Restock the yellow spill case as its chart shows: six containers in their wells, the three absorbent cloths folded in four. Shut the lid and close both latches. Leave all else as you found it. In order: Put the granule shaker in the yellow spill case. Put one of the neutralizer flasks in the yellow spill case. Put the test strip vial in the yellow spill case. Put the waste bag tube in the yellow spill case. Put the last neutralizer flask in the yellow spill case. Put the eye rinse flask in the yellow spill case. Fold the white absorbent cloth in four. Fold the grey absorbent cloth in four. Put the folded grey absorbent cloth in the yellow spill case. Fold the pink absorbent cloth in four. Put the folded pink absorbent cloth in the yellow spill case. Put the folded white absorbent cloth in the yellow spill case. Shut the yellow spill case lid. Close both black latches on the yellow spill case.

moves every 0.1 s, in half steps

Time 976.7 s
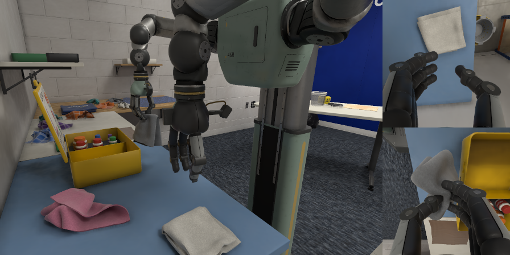C516 R449553475500600501420501440006t500487645i523502646m500511648r477506645e451453542 L498553355500600500535500406030t500525645i523477646m500477647r477477647e557453321

hold
R502498500
hold
hold
R504498499
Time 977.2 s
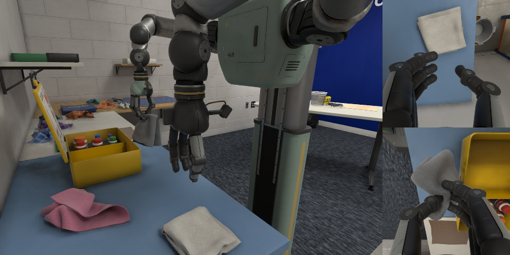C516 R449553474500600501420501440006t500487645i523502646m500511648r477506645e451453542 L498553355500600500535500406030t500525645i523477646m500477647r477477647e557453321

hold
R502498500498500500500
hold
hold
hold
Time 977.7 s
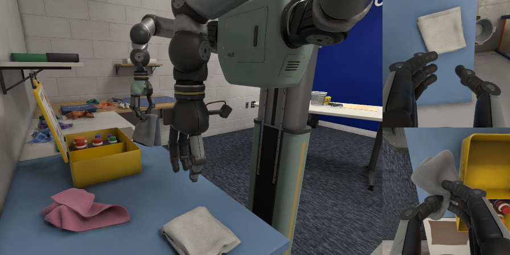C516 R449553474500600500420500440006t500487645i523502646m500511648r477506645e451453542 L498553355500600500535500406030t500525645i523477646m500477647r477477647e557453321

hold
hold
hold
hold
R502506501
